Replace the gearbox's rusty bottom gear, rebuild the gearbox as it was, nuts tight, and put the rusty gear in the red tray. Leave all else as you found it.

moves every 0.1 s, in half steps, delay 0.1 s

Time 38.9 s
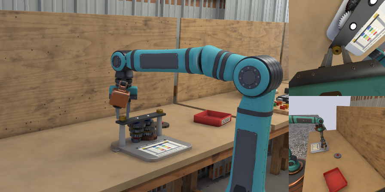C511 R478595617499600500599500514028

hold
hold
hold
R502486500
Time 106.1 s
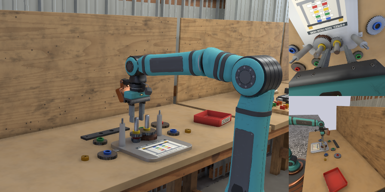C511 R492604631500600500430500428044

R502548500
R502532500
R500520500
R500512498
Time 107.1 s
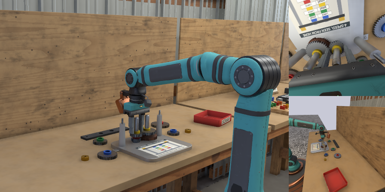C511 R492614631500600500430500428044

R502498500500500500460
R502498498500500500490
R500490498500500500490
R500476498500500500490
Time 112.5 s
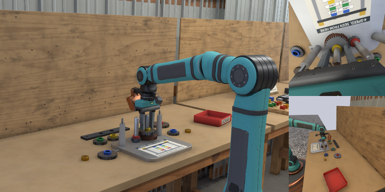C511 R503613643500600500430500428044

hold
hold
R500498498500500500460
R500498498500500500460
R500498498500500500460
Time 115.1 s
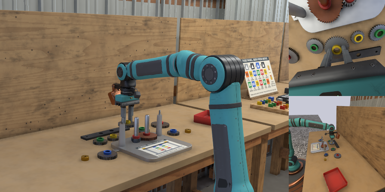C511 R480615664500600500430500428031

R502538498
R502522498
R500512498
hold
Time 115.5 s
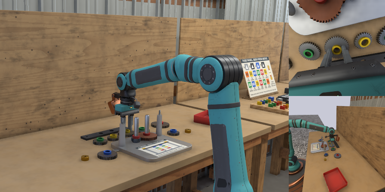C511 R480624664500600500430500428031

R502498498
hold
hold
R502502498500500500513
hold
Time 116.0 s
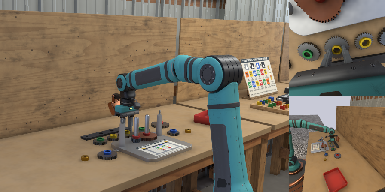C511 R480625664500600500430500428031

hold
hold
R502486498
R502466498500496500500
R504436497500492500500
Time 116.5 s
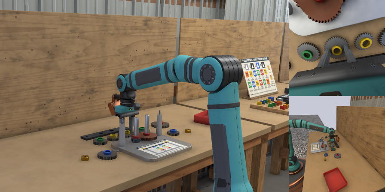C511 R480625664500600500430500428044

R505408495500488500500
R511388488500486500500
R518382481500486500500
R530390470500486500500
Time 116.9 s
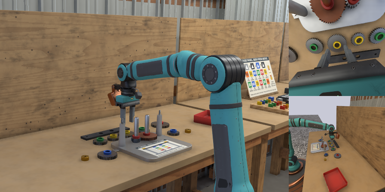C511 R481610664500600500435500424044

R546402455500486500500
R562428439500484500500
R575460427500484500500
R578498423500484500500
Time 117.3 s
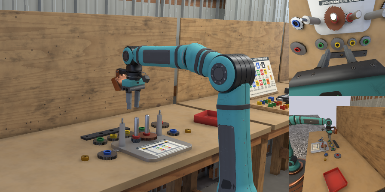C511 R488592657500600500442500418044

R575532427500486500500
R557564444500488500500
R532592467
R511602488
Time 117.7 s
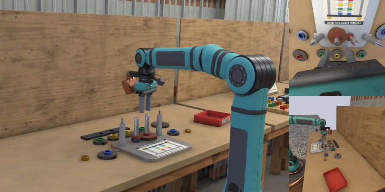C511 R501596644500600500450500413044

R502598498
R502576500
R502550498
R502528498
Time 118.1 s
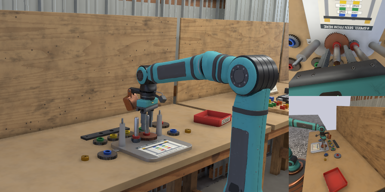C511 R503614643500600500451500413044

R500514498
R500508498
hold
R502500500
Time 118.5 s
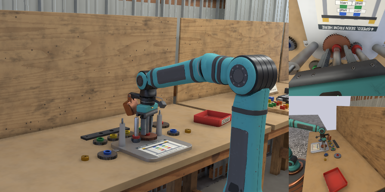C511 R503618643500600500451500413044

hold
hold
hold
R500498498500500500460
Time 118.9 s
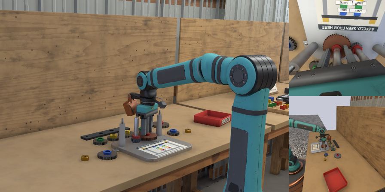C511 R503618643500600500451500413044

R500498498500500500460
R502498498500500500464
hold
R502496498500476500500
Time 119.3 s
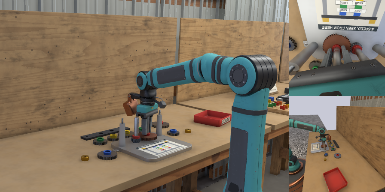C511 R503618643500600500451500413030

R502492498500436500500
R502488498500398500500
R502482498500380500500
R502480500500376500500
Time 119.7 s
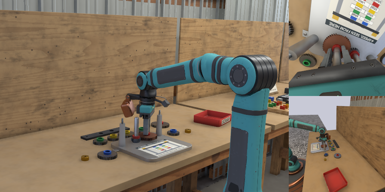C511 R503618643500600500491500400030

R502476500500376500500
R502476500500376500500
R502474500500376500500
R502476500504370501500
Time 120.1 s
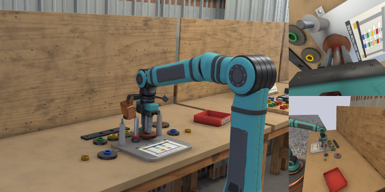C511 R503616643501600498563498422030

R502476500504372501500
R500476500502374500500
R500478500500376500500
R500482502500400500500
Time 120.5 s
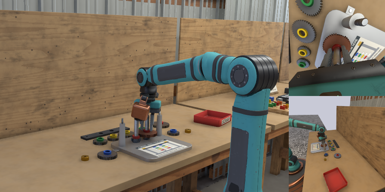C511 R503614642500600500600500492030

R500486502502442500500
R500488502502478500500
hold
hold
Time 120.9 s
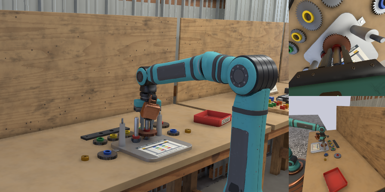C511 R503614643500600499596500527030

hold
R500488500502500502510
R500488500502500502508
hold
hold
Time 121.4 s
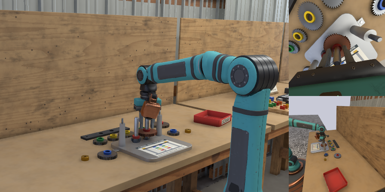C511 R503612643500600500596500528038

R502506500
R502516498
R502518498
R502512498
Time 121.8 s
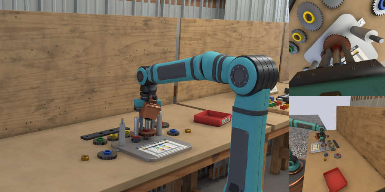C511 R503614643500600500596500527038

R500504500500502500462
hold
hold
hold
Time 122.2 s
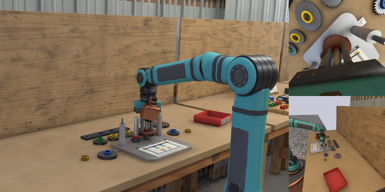C511 R503615643500600500596500527030

R500496500500524500500
R500492500500566500500
R500488498502604500500
R500482498502624502500
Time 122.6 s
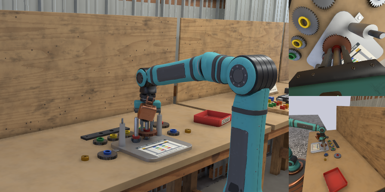C511 R503615643501600499600499504030

R500480498502628502500
R500476500500628502500
R500476500500626502500
R500474498500628502500
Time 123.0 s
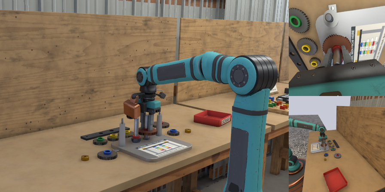C511 R503614643500600500579499438030

R500474498502628500500
R500474498502628500500
R500474500502626500500
R500464500502626502500
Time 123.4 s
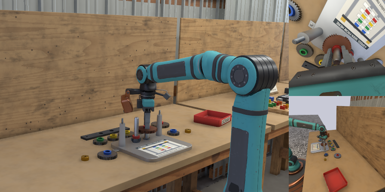C511 R503611643501600500500500400030

R500464498502626502500
R500466498502628502500
R500472498500628500500
R500474498500628500500
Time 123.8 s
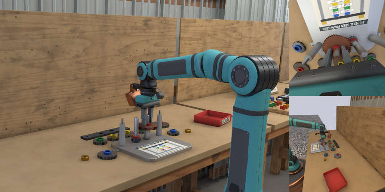C511 R503608643500600500436500424030

R500474498500626500500
R500474498502626500500
R500474498500626500500
R500476498500628500500
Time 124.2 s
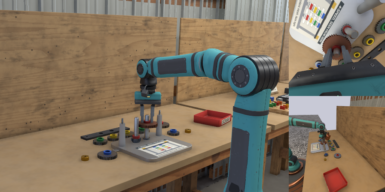C511 R503606643500600500400500493030

R500476498500628500500
R500476498500626500500
R500476498500626500500
R500476498500626500500
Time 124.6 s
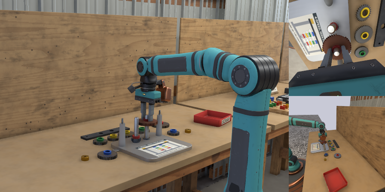C511 R503603643500600500433500574030

R500476498500628500500
R500476498500628500500
R500476498500628502500
R500478498500626502500
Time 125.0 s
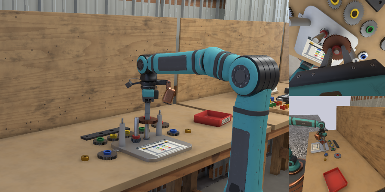C511 R503601643500600500507500600030

R500482498500622500500
R500486498500586500500
R500488500500544500500
hold
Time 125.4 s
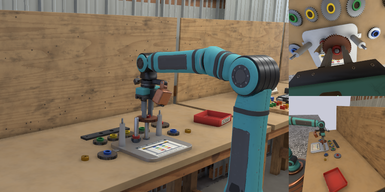C511 R503600643501600500565500576030

hold
hold
R500486498500454502500
R500480498500408502500
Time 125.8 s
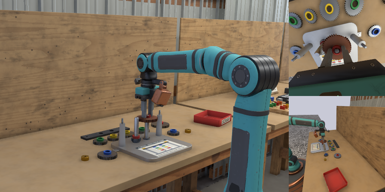C511 R503599643500600500568500573030

R500474500500372500500
R500472500502366500500
R500476500502366500500
R500478498502368502500
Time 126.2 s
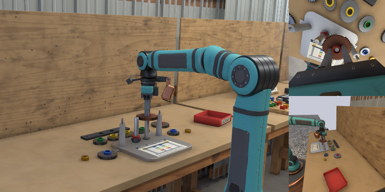C511 R503597643500600500500500600030

R500480498500400500500
R500478500500444500500
R500474500
R500464498502494502500
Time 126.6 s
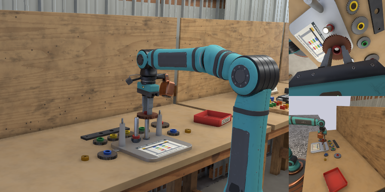C511 R503596643501600499449501586030

R502458498
R502458498
R509468509500492500500
R521464519498484500500
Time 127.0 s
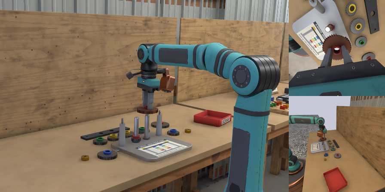C511 R503589643500600501448500585030

R542462543500472500500
R565466566500464500500
R580478582500458500500
R585488590500458500500
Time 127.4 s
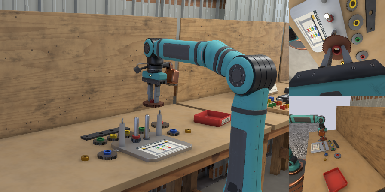C511 R511584652500600500433500574030

R587494589500456500500
R587496589502456500500
R587498589502456500500
R587498589502458500500
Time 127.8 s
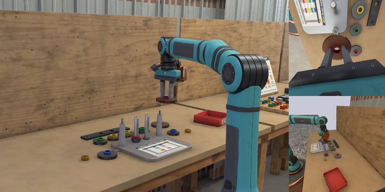C511 R526583668499600500415500553030

R587498589500456498500
R586496587500456498500
R586496587502456500500
R586496587502458500500
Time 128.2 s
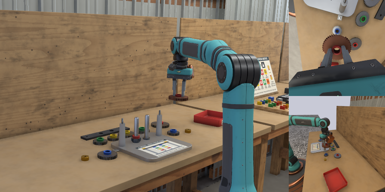C511 R539583683500600499405500531030

R587496589502456500500
R585498590500456500500
R585500590500456500500
R584504588500456500500
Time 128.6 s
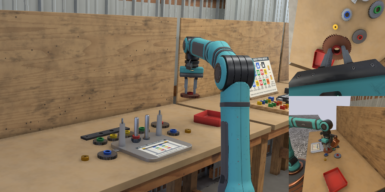C511 R557583702499600500400499501030

R586508587502456500500
R584510586502456500500
R584516586502458500500
R582522586500458498500
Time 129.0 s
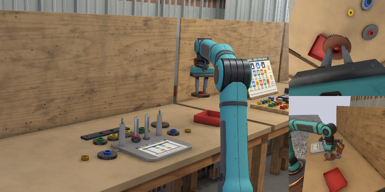C511 R572586718499600500404499473030

R582532584500458498500
R577542580500456500500
R568560570500456500500
R558576559502456500500
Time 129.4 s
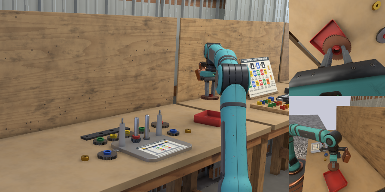C511 R587593734500600500415500448030

R540580539502462500500
R523568521500470500500
R509542505500482500500
R502518500
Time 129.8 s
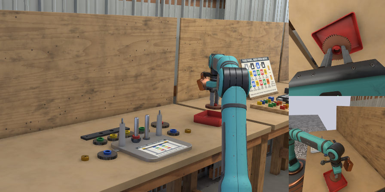C511 R593606741500600500428500431030

hold
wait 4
R497492496
hold
hold
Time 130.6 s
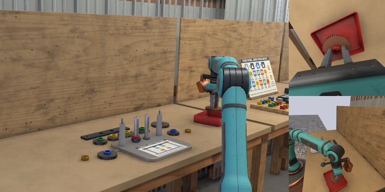C511 R594609742500600500430500429030

hold
R496510488
R493528481
R493552481
